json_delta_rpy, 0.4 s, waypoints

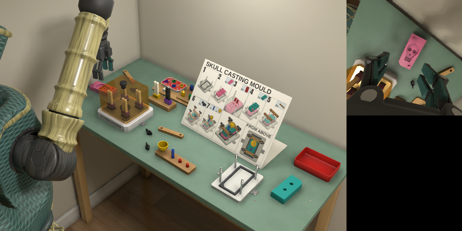R 754 78 125, -1 0 -100, 100 9 -1, 78. Base. Camera -669 -1052 1230, 70 38 -60, 47 -88 0

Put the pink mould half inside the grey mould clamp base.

{"arm": {"position": {"x": 19.0, "y": 28.8, "z": -67.3}, "rotation": {"roll": 0.3, "pitch": -0.5, "yaw": -9.8}}, "base": {"forward": 0.1, "left": 0.0, "turn_left": 0.0}}
